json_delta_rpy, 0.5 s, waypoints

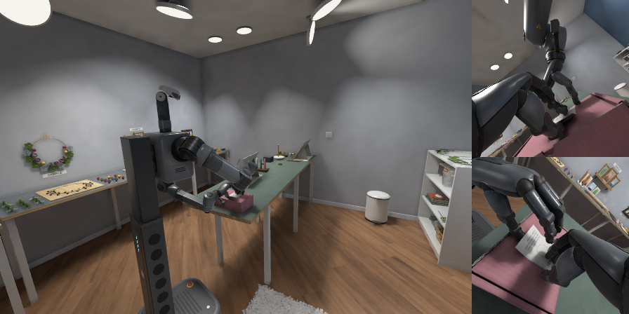R 531 -43 97, 2 -6 -100, -21 98 -7, 25, tips 16 26 124, 25 67 125, 6 68 125, -14 68 121. L 466 -34 123, 80 18 -57, -56 -12 -82, 55, tips 17 -6 122, 26 -77 125, 6 -77 125, -15 -77 121. Base. Camera -374 -1050 649, 64 74 -20, 75 -66 -4

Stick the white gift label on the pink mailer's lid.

{"right": {"position": {"x": -0.7, "y": 0.3, "z": -5.1}, "rotation": {"roll": -0.3, "pitch": 0.1, "yaw": -0.1}, "grip": 0.32, "thumb": {"thumb_x": 0.1, "thumb_y": 0.0, "thumb_z": 0.0}, "index": {"index_x": 1.0, "index_y": 10.2, "index_z": 1.0}, "middle": {"middle_x": 0.0, "middle_y": 1.1, "middle_z": 0.6}, "ring": {"ring_x": 0.3, "ring_y": -0.1, "ring_z": 0.0}}, "left": {"position": {"x": -11.3, "y": -2.7, "z": 0.8}, "rotation": {"roll": -0.1, "pitch": 0.2, "yaw": -0.1}, "grip": 0.55, "thumb": {"thumb_x": 1.6, "thumb_y": -2.6, "thumb_z": 0.4}, "index": {"index_x": -0.3, "index_y": 0.4, "index_z": 0.7}, "middle": {"middle_x": 0.0, "middle_y": -0.3, "middle_z": -0.1}, "ring": {"ring_x": 0.0, "ring_y": -0.2, "ring_z": 0.0}}}
